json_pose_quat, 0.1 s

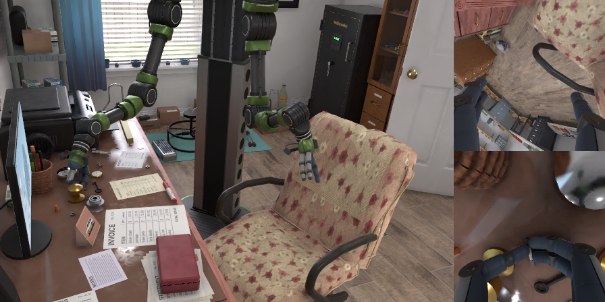R 716 -234 5, 20 3 -98, -97 -14 -20, 0, tips 0 -8 129, 12 8 130, -12 11 130. L 440 593 146, 49 42 -77, -87 15 -47, 126, tips 0 75 145, 12 -74 147, -12 -74 147. Camera 1788 780 882, -84 -32 -44, -39 92 6
{"right": {"position": [0.716, -0.234, 0.005], "rotation": [0.078, -0.750, 0.653, -0.067], "gripper": 0.000, "thumb": [0.000, -0.008, 0.129], "index": [0.012, 0.008, 0.130], "middle": [-0.012, 0.011, 0.130]}, "left": {"position": [0.440, 0.593, 0.146], "rotation": [0.340, -0.653, 0.676, -0.021], "gripper": 0.126, "thumb": [0.000, 0.075, 0.145], "index": [0.012, -0.074, 0.147], "middle": [-0.012, -0.074, 0.147]}}

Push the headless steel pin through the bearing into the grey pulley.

{"right": {"position": [0.716, -0.234, 0.004], "thumb": [0.000, -0.004, 0.127], "index": [0.012, 0.004, 0.128], "middle": [-0.012, 0.006, 0.129]}, "left": {"position": [0.441, 0.593, 0.146]}}
